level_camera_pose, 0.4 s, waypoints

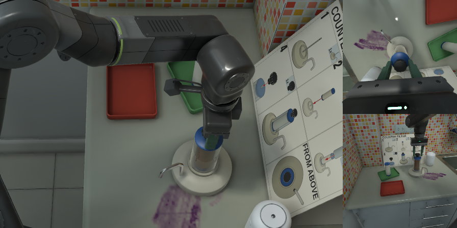R 139 948 545, 0 100 0, 1 0 100, 46. Camera 1122, 5 85 52, 100 -6 0
R535737386500600500501500600046

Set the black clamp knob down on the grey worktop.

R535737386499600500579501562046
